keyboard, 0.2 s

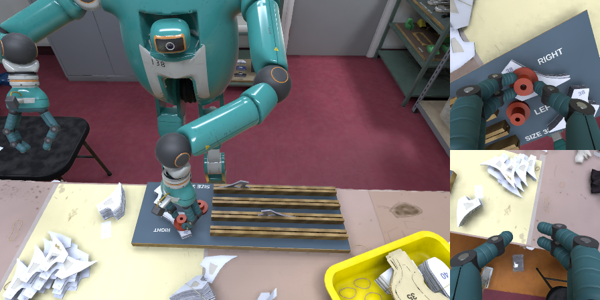R -496 528 499, -2 84 -54, -97 -14 -18, 33, tips 0 -26 145, 12 25 146, -12 25 147. L -121 654 358, -5 99 -9, -85 0 53, 21, tips 0 20 145, 12 -19 146, -12 -18 145. Base. Camera 716, -1 74 67, 100 1 0

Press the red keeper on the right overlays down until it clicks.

L> s1 z13 thumb 0 2 0 index 0 -4 0 middle 0 -3 1
